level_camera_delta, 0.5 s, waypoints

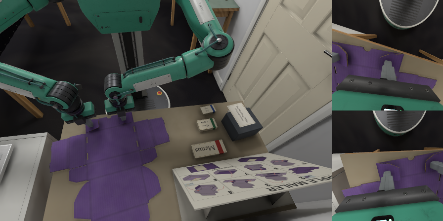R -305 643 348, 7 100 3, 95 -8 29, 0. L -167 650 389, -3 100 0, 96 3 28, 0. Base. Camera 670, 4 83 55, 100 -4 0

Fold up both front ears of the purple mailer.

R499488500499500505500 L502482499500500500500 B500500500
